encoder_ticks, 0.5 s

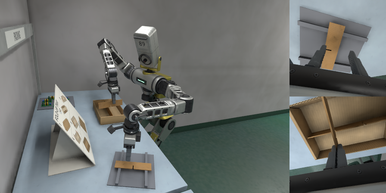R joints 137 15 -124 118 134 -59 89, 309 -38 112, -8 2 -100, -26 -97 0, 2. L joints 101 59 -101 72 98 -91 -27, 498 422 76, -2 -4 -100, -63 -78 4, 57. Torso joints 299. Base. Camera 901 947 615, -62 -70 -36, -77 63 9
3612,2222,640,3389,3573,1380,3063,2,3197,2725,899,2863,3164,1013,1740,57,299,0,0,2048

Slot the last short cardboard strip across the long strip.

3612,2223,640,3389,3573,1380,3062,0,3191,2726,895,2858,3136,1030,1717,57,299,0,0,2048
